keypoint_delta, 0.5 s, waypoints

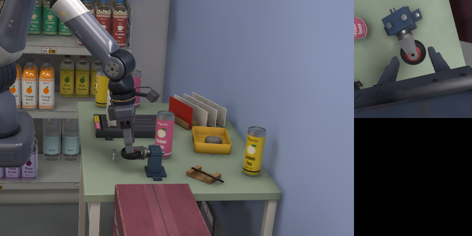R -79 624 1498, 18 98 0, 3 0 -100, 62. Base. Camera 712, 3 34 94, 100 -8 0

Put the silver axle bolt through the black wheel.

R491484511476505452521496546 B500500500
